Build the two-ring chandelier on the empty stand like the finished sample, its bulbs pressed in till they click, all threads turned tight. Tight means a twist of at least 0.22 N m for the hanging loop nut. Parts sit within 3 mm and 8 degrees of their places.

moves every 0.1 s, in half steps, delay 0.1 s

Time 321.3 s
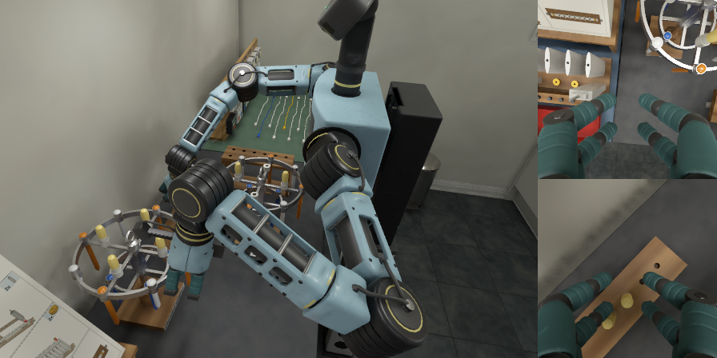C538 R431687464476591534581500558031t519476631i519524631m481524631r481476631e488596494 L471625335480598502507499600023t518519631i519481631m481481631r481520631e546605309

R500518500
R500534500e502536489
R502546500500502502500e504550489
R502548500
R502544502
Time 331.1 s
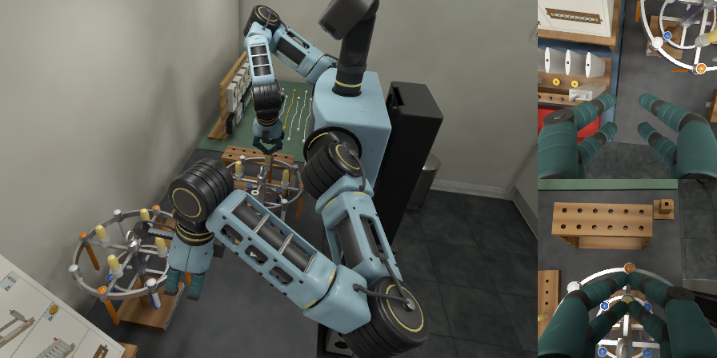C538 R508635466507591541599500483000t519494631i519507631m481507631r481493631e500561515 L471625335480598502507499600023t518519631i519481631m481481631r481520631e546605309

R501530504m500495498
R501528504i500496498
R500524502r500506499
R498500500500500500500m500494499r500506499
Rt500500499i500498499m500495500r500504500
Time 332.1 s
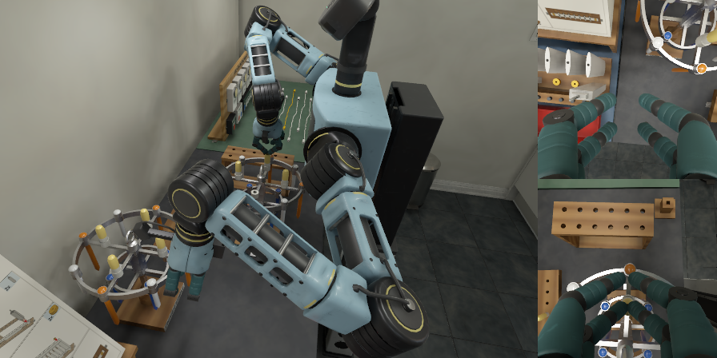C538 R508636466507591540599500483003t519490631i519509631m481508631r481492631e500561517 L471625335480598502507499600023t518519631i519481631m481481631r481520631e546605309

R503500504t500501500i500499500m500501500
R503498504
Rt500501500
R504492501502500500500t500501500
R504484497504500499500t500499500i500502500m500503500r500497500
R503482495t500487500i500513500m500516500r500484500
Rt500485500i500515500
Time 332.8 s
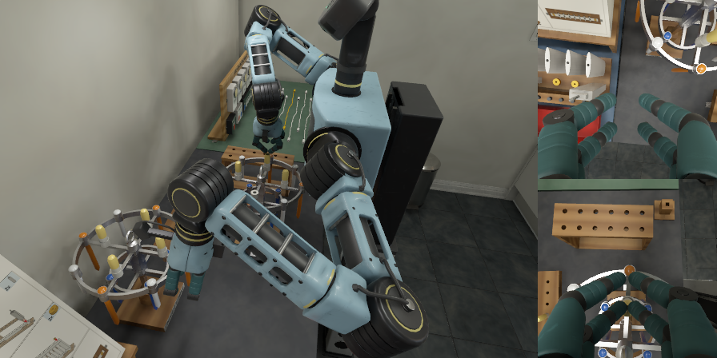C538 R508634466507591541599500483002t519491631i519509631m481509631r481491631e501561516 L471625335480598502507499600023t518519631i519481631m481481631r481520631e546605309

hold
hold
hold
hold
hold
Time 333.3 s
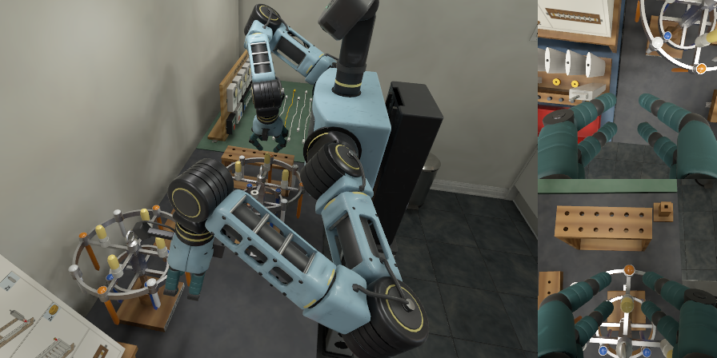C538 R508633466507590542599500483032t519476631i519524631m481524631r481476631e501560515 L471625335480598502507499600023t518519631i519481631m481481631r481520631e546605309

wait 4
R500518500
R500534498
R499548496498500500500
R502550498
R502538500
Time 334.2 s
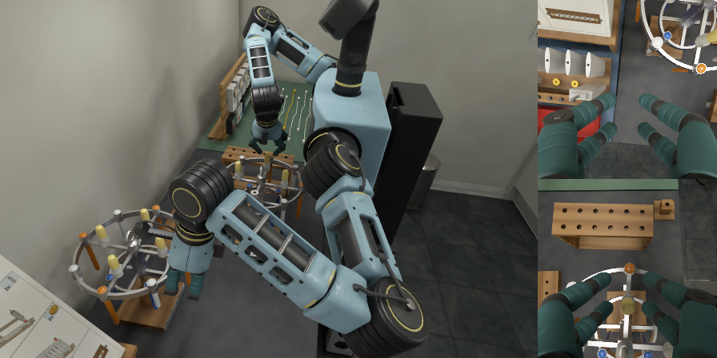C538 R508637465507590542599500483032t519476631i519524631m481524631r481476631e499562514 L471625335480598502507499600023t518519631i519481631m481481631r481520631e546605309

hold
hold
Rt500505500i500495500m500495500r500506500
Rt500510500
Rt500504500i500495500r500506500
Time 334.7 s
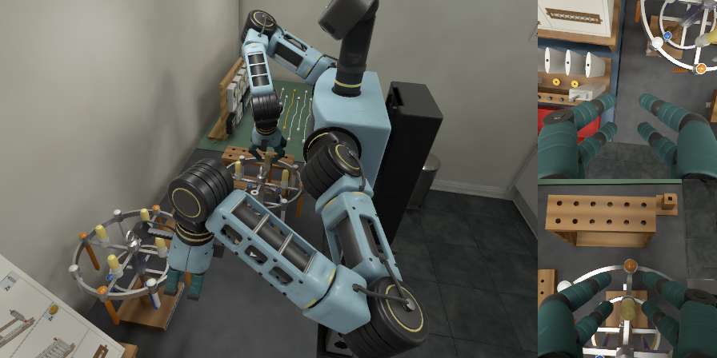C538 R508642465507591541599500483030t519477631i519523631m481523631r481477631e498564513 L471625335480598502507499600023t518519631i519481631m481481631r481520631e546605309

Rt500505500i500495500m500496500r500506500
Ri500495500m500496500
Rm500496500
Rt500507498i500489497m500489497r500512496
Rt500513494i500479490m500479490r500522489
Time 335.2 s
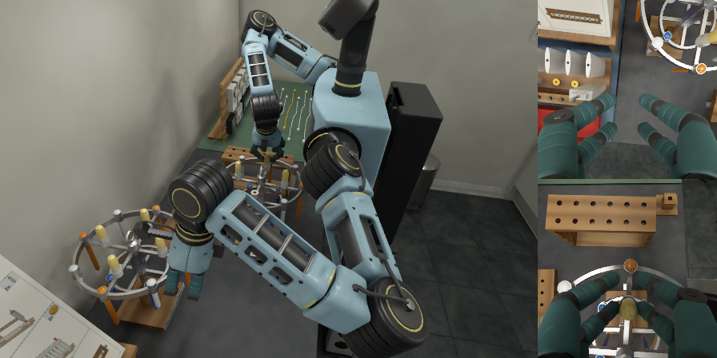C538 R508642465507591541599500483015t519485631i519516631m481517631r481484632e498564513 L471625335480598502507499600023t518519631i519481631m481481631r481520631e546605309

R502498500t500499500i500501500m500498500r500500499
R503496495t500494502i500507503r500499500
R502494489
R502490489m500498500
R501486494r500502500
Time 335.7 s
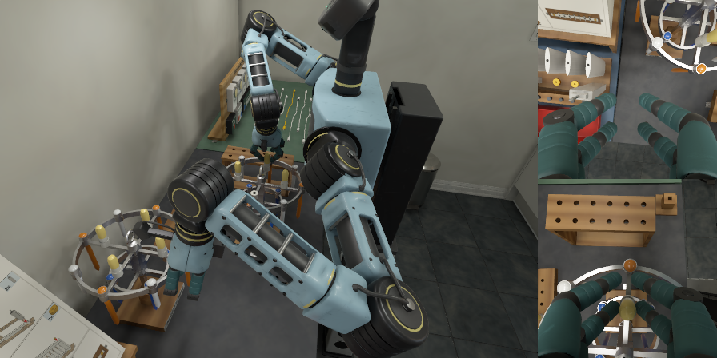C538 R508641464507591541599500483010t519486630i519513630m481516631r481484631e498563513 L471625335480598502507499600023t518519631i519481631m481481631r481520631e546605309

Rm500497500
hold
Rr500503499
Rm500497499
Rr500504499
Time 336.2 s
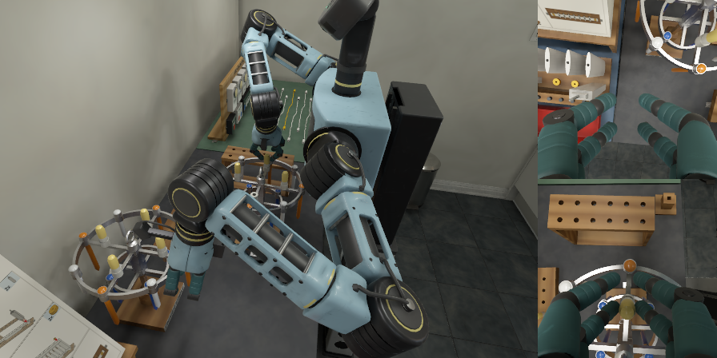C538 R507640463507591541599500483012t519485631i519514631m481516632r481484632e498563512 L471625335480598502507499600023t518519631i519481631m481481631r481520631e546605309

hold
Rm500496498
R502494502r500504498
R502492502
R502492502r500505498
hold
R502496502m500496498
Rm500495498
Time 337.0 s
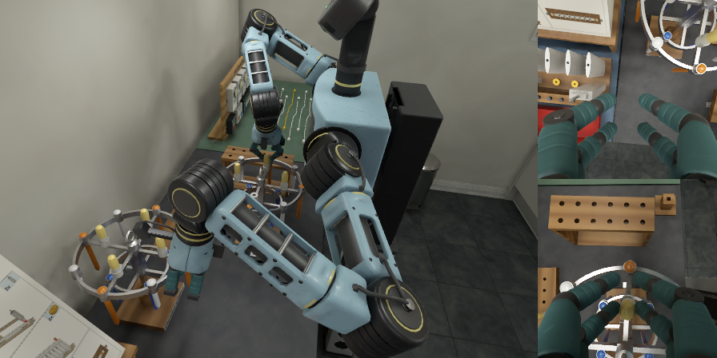C538 R507639463507591541599500483012t519485631i519514631m481515631r481484631e498563512 L471625335480598502507499600023t518519631i519481631m481481631r481520631e546605309

Rr500505498
Rr500506498
Rt500493501i500507500m500502499r500499499
Rt500490501i500511500m500507499r500494499
Rt500492500i500509500m500508499r500492499
Rm500507500r500493500
hold
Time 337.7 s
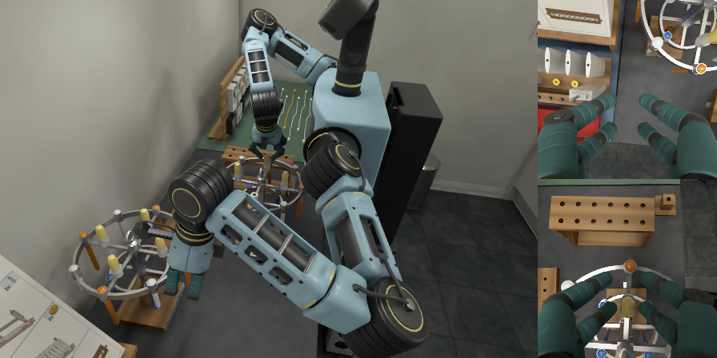C538 R507639463507591541599500483030t519476631i519523631m481521630r481479630e498562512 L471625335480598502507499600023t518519631i519481631m481481631r481520631e546605309

Rm500502501
R502496502
R502476502
R494454503500496500500
R467452510498484500500
R436462515496470501500
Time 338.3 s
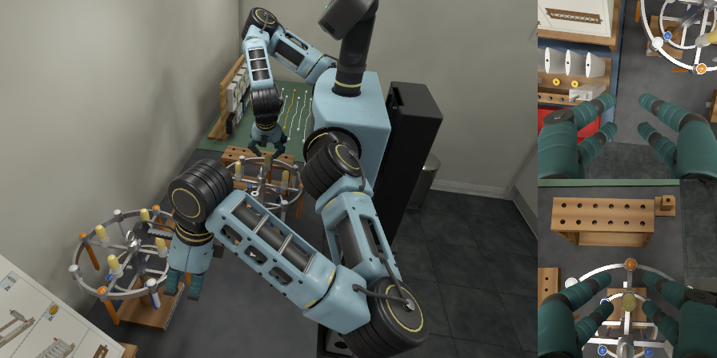C538 R507636463507591541599500483032t519476631i519524631m481525631r481476631e499561513 L471625335480598502507499600023t518519631i519481631m481481631r481520631e546605309

R408480520494460501500
R394490521492452499500
R389496517492450499500
R388500512492448499500
R389508501492448501500
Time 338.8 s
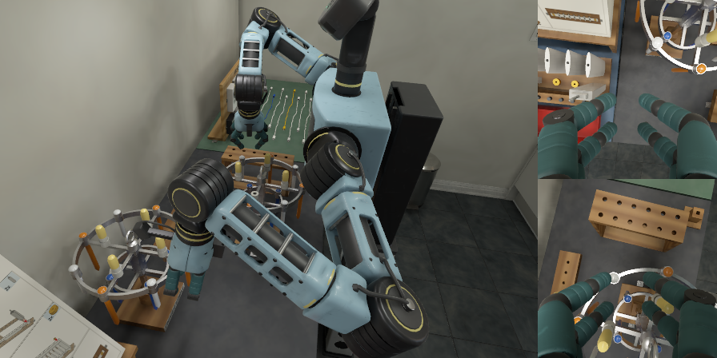C538 R491631466498593538600499508032t519476631i519524631m481525631r481476631e501563519 L471625335480598502507499600023t518519631i519481631m481481631r481520631e546605309

R391520491492448501500
R391544483492448499500
R397568478492448499500e475540484
R401592479492450499500
R407606478492452499500
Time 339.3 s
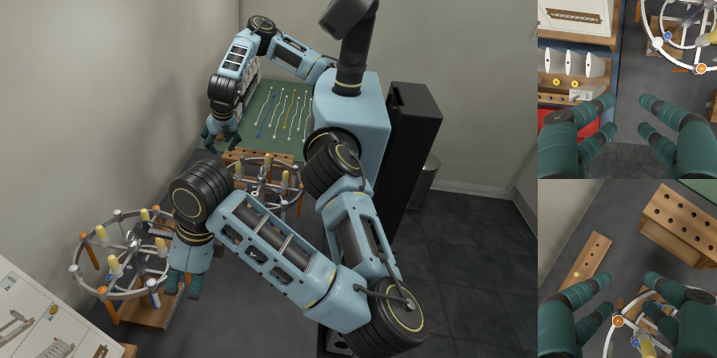C538 R469636464488595530591498541032t519476631i519524631m481524631r481476631e498569519 L471625335480598502507499600023t518519631i519481631m481481631r481520631e546605309

R411614479492454499500
R413616479491454497500
R413618479491454497500
R413618479493454497500
R413620479493454497500
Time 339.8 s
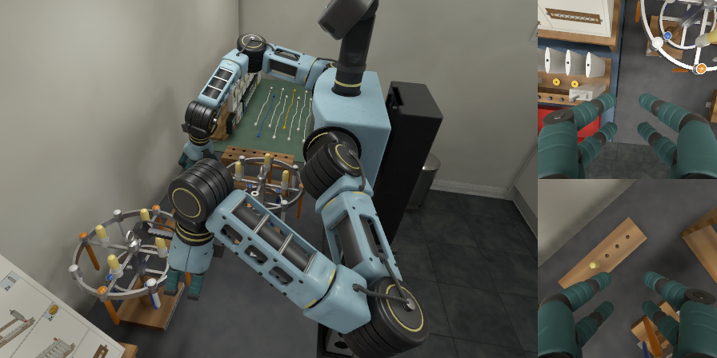C538 R450657459483596521575498567032t519476631i519524631m481524631r481476631e492582513 L471625335480598502507499600023t518519631i519481631m481481631r481520631e546605309

R415618476493454497500
R417614478493456497500
R424604481494458499500
R440584484496466499500
R457560489496476501500
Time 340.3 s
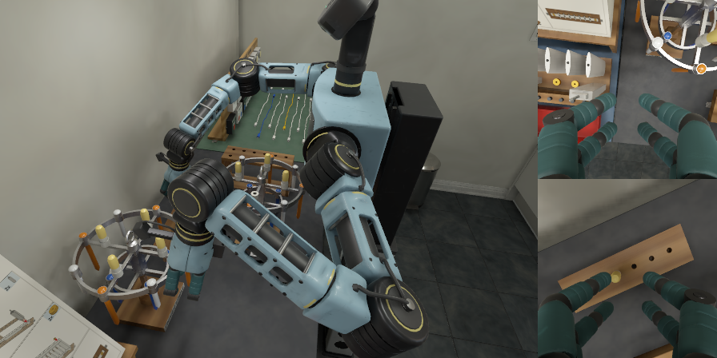C538 R433680454483598512552498585032t519476631i519524631m481524631r481476631e489598503 L471625335480598502507499600023t518519631i519481631m481481631r481520631e546605309

R476536492498486502500
R489518496498492502500
hold
hold
hold
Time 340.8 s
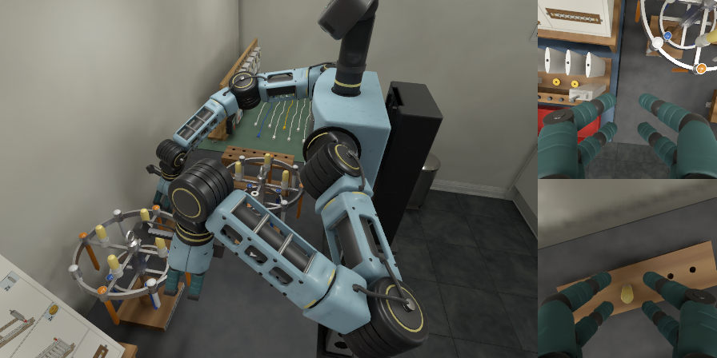C538 R427688453482598509542499591032t519476631i519524631m481524631r481476631e489604497 L471625335480598502507499600023t518519631i519481631m481481631r481520631e546605309

hold
R504516501
R504534499
R504546499
R502546502
R502542502
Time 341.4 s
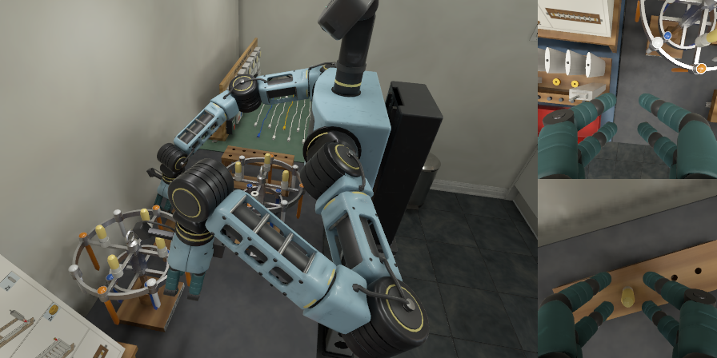C538 R428692452482598509542500591032t519476631i519524631m481524631r481476631e489607496 L471625335480598502507499600023t518519631i519481631m481481631r481520631e546605309

R502536502
R502526502
hold
hold
Rt500505500i500495500m500495500r500505501
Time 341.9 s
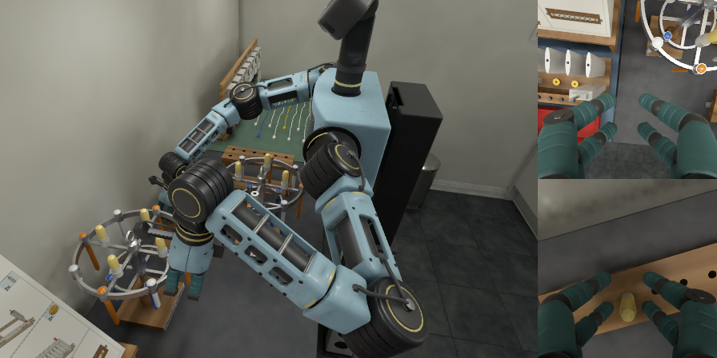C538 R428699453482598509542500591032t519476631i519524631m481524631r481476631e490611493 L471625335480598502507499600023t518519631i519481631m481481631r481520631e546605309

Rr500509501
Rt500505500i500495500m500495500r500504500
Rt500505500i500495500m500495500r500506500
Rt500505500i500495500m500495500
Rt500504499i500493498m500493498r500507498
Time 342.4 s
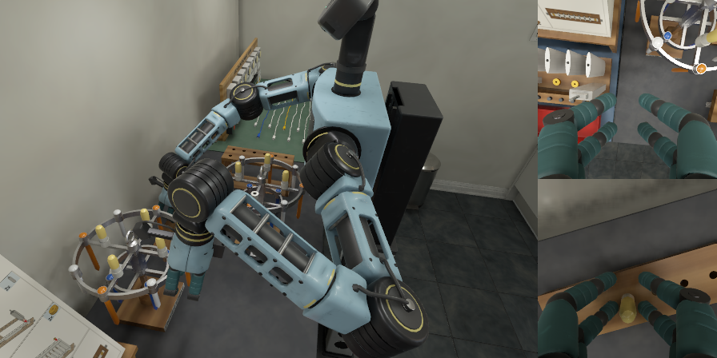C538 R427699453481598509542500591020t519482631i519519631m481519631r481482631e490611493 L471625335480598502507499600023t518519631i519481631m481481631r481520631e546605309

Rt500513494i500478490m500478490r500522490
Rt500520489i500468481m500467481r500533480
R502494502t500515492i500476486m500471484r500530483
R502472502t500507497i500489494m500476488r500524487
R504444501t500500501i500499500m500485494r500515494
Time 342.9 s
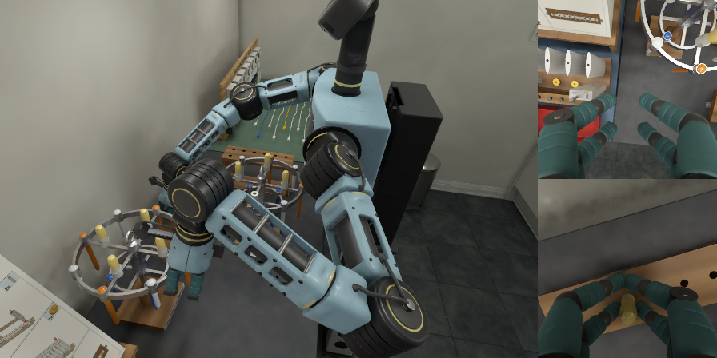C538 R427699453481598509542500591000t519493627i519503626m481515630r481487630e490611493 L471625335480598502507499600023t518519631i519481631m481481631r481520631e546605309

R506418501t500493503i500509503m500495498r500505498
R512400500t500492504i500513505m500500501r500499501
R533388490i500511504m500499501r500499501
R557380480i500506503
R576376472500500500500e501412542 Le496500501
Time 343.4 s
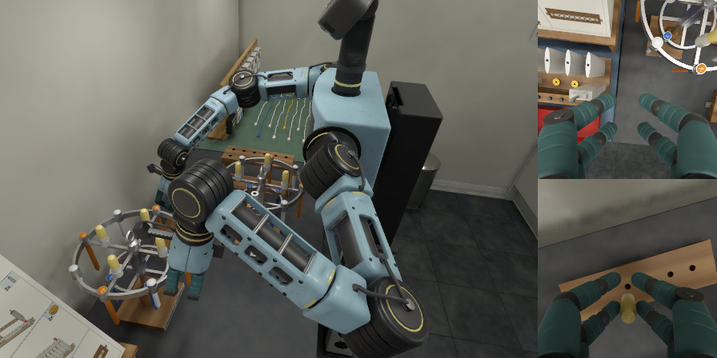C538 R429684452481598509542500591012t519485631i519513630m481517631r481484631e489602499 L471625335481598502507499600023t518519631i519481631m481481631r481520631e546605309

R588374470m500497500
R592372468t500501500m500497499r500502499
R594372467
R594374467i500499500r500503499
R596376467r500503499
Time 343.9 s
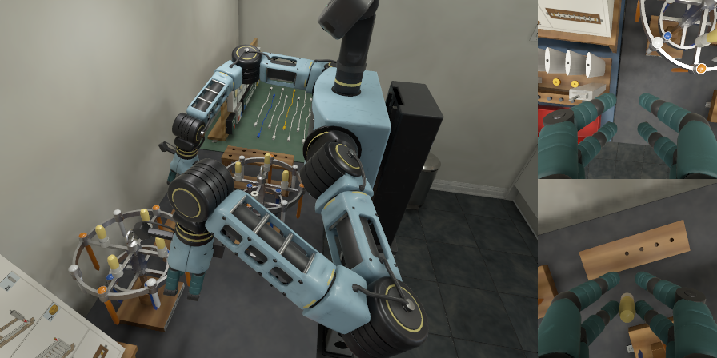C538 R444660446480598508542501591014t519485631i519516631m481515632r481484632e490585507 L471625335480598502507499600023t518519631i519481631m481481631r481520631e546605309

R601380464m500497499
R607388463r500504499
R618408457
R630432453e512450474
R641462449m500497498r500504498
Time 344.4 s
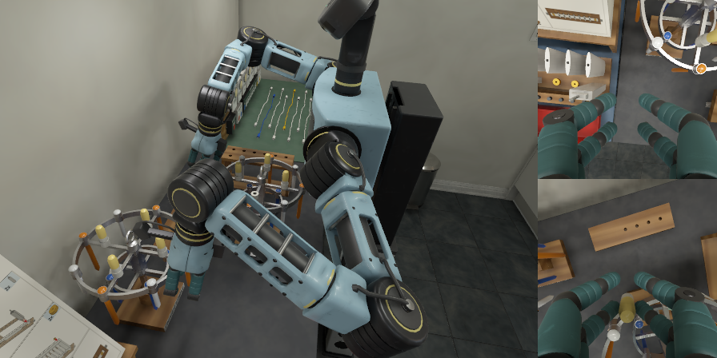C538 R464637439480598508542501591013t519485631i519515631m481515632r481484632e492572508 L471625335481598502507499600023t518519631i519481631m481481631r481520631e546605309

R645486448
R636506452m500496498r500505498
R617518459
R580518472
R546512486
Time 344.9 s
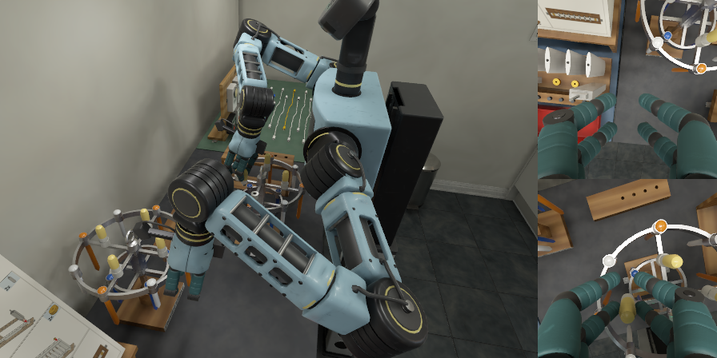C538 R489634429480598509542500591013t519485631i519515631m481516631r481485631e493566499 L471625335480598502507499600023t518519631i519481631m481481631r481520631e545605309

hold
Rm500495499
Rr500505499
hold
hold
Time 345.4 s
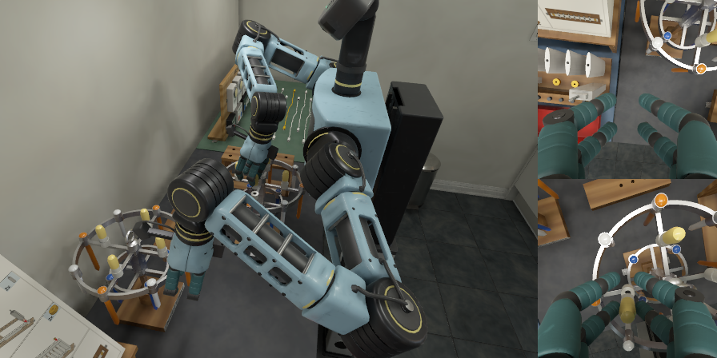C538 R495636427481598509542500591013t519485631i519515631m481515631r481485631e493567496 L471625335480598502507499600023t518519631i519481631m481481631r481520631e545605309

hold
R502510502498500500500
R503520504496500499500m500494499
R503526504r500506498
R503526504m500494498
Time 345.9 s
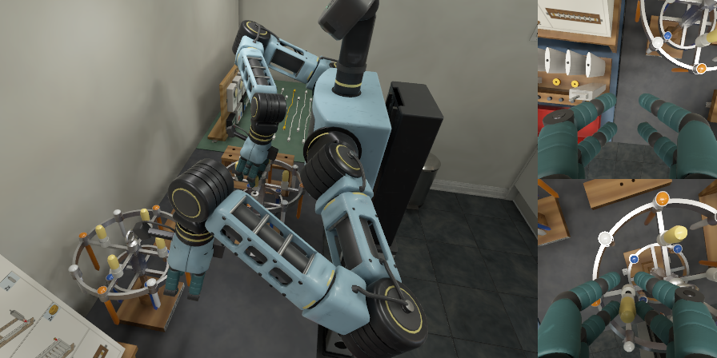C538 R495637427481598508542501591013t519485631i519515631m481515631r481485631e493567496 L471625335480598502507499600023t518519631i519481631m481481631r481520631e545605309

R502520502
hold
hold
hold
hold
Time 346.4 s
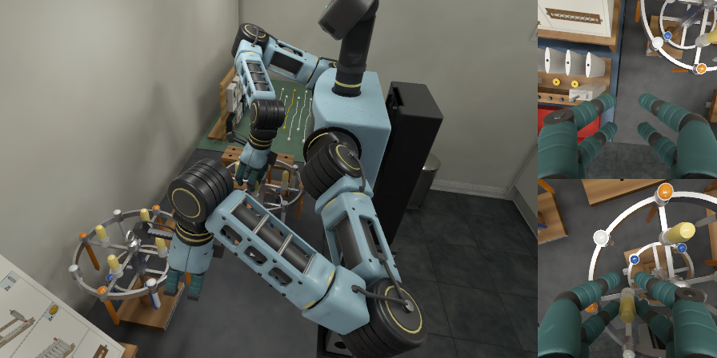C538 R495640427482598507542501591013t519485631i519515631m481515631r481485631e492569497 L471625335480598502507499600023t518519631i519481631m481481631r481520631e545605309

Rr500507498
Rt500495500i500506500m500500498r500501498
Rt500490500i500510500m500506498r500495498
Rm500507498r500493498
Rm500507499r500492499
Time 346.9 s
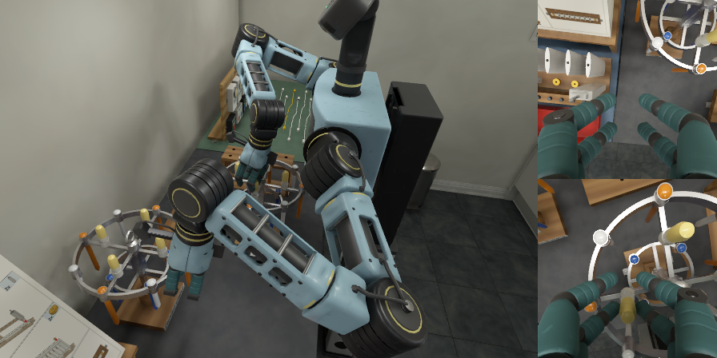C538 R495640427482598507542501591022t519481631i519519631m481517630r481484630e492569497 L471625335480598502507499600023t518519631i519481631m481481631r481520631e545605309

Rm500505501r500494501
hold
R502496502
R502484502
R502470502502500502500
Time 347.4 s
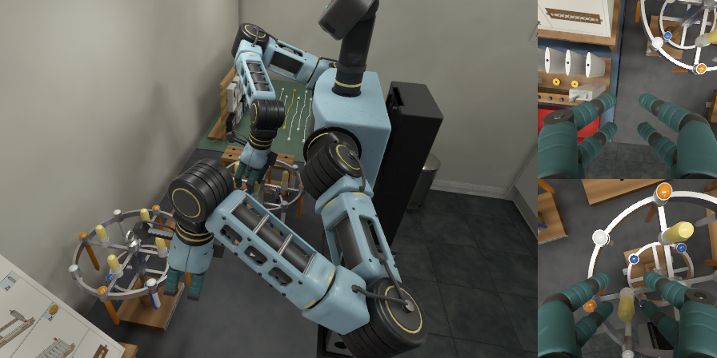C538 R495640427482598507542501591033t519475631i519525631m481524631r481476631e492569497 L471625335480598502507499600023t518519631i519481631m481481631r481520631e545605309

R502460502
R502458500504500501500
R502468500
hold
hold
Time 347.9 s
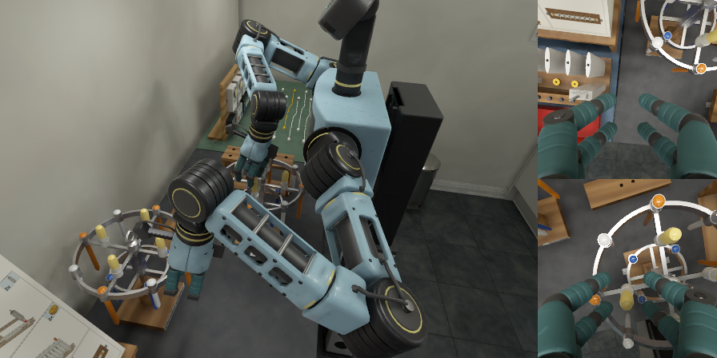C538 R495634427481598509542500591033t519475631i519525631m481524631r481475631e493566496 L471625335480598502507499600023t518519631i519481631m481481631r481520631e545605309

Rt500506500i500495500m500496501r500504501
hold
Rt500506500i500495500m500495500r500505500
Rt500506500i500494500m500494500r500506500
Rt500506500i500495500m500494500r500506500
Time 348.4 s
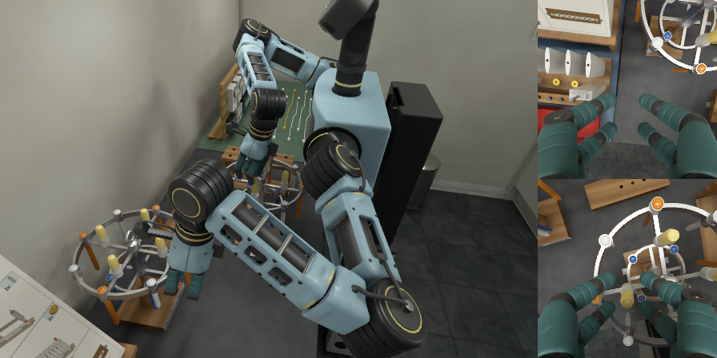C538 R494633427481598509542500591023t519481631i519520631m481521631r481479631e493566496 L471625335480598502507499600023t518519631i519481631m481481631r481520631e545605309

Rt500506500i500495500m500494500r500505500
Rt500506500i500495500m500494500r500506500
Rt500506500i500495500m500494500r500506500
Rt500506500i500495500m500494500r500506500
Rt500506500i500495500m500494500r500506500
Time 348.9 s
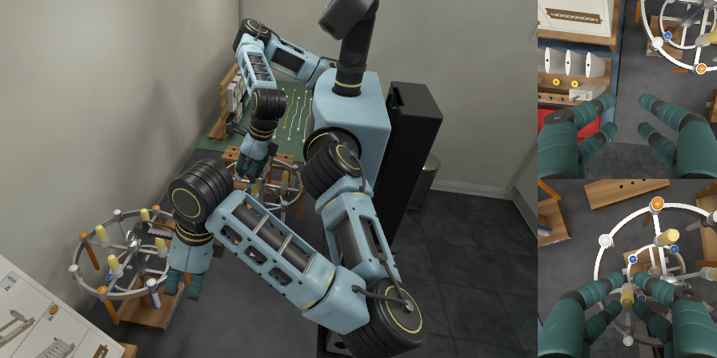C538 R495633427481598509542500591006t519490631i519513631m481512631r481487631e493566496 L471625335480598502507499600023t518519631i519481631m481481631r481520631e545605309

Ri500495500m500494500r500506500
Ri500494500r500505500
Rt500504498i500494497m500494497r500506497
Rt500507496i500490495m500490495r500509495
Rt500503498i500495498m500495498r500505498
Rt500503499i500494498m500494498r500505498
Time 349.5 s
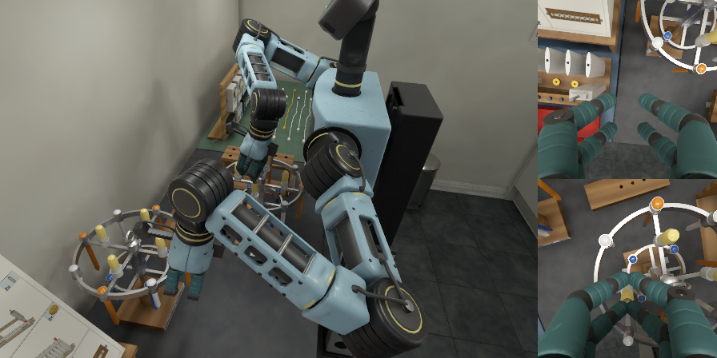C538 R495633427481598509542500591000t519495631i519508631m481506631r481493631e493566496 L471625335480598502507499600023t518519631i519481631m481481631r481520631e545605309

hold
R502500502m500495498
R502506498
R501514492498500500500t500503498i500495497
R500518488i500495498r500505498
R499520484
R500520488t500504499
R501524494
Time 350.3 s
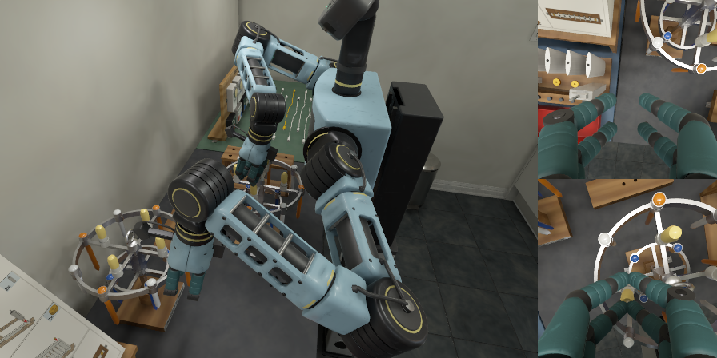C538 R494635424481598508542500591000t519495631i519508631m481506631r481493631e493567495 L471625335480598502507499600023t518519631i519481631m481481631r481520631e545605309

R502528498
R500530500i500495498
R500528502m500495498
Ri500496498
R501512504t500503498r500507498
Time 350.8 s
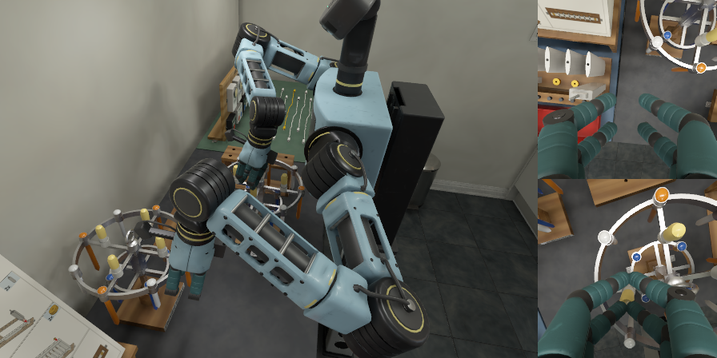C538 R494637423482598507542501591000t519496631i519508631m481506630r481492631e492568493 L472625335480598502507499600023t518519631i519481631m481481631r481520631e545605309

R499500508
R499488508m500494498
R501480508i500496498m500494499
R501480506t500497500i500501499m500499500r500501500
Rt500486501i500511500m500509500r500490501
Rt500479500i500517500m500516500r500483500
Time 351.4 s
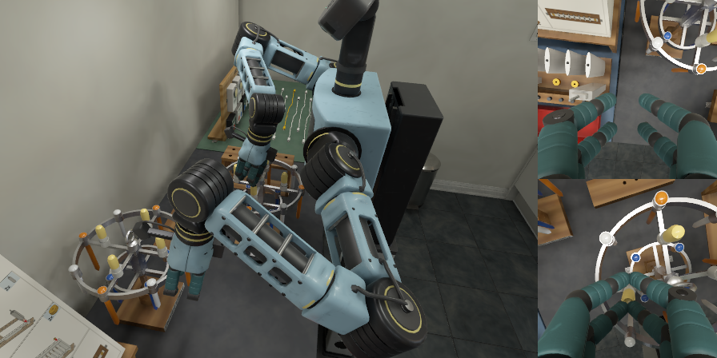C538 R494635424482598508542500591000t519495631i519509631m481507631r481494631e493567494 L471625335481598502507499600023t518519631i519481631m481481631r481520631e545606309

Rm500516500
Ri500509500r500490500
Rt500497500
Ri500501500
Rt500501500
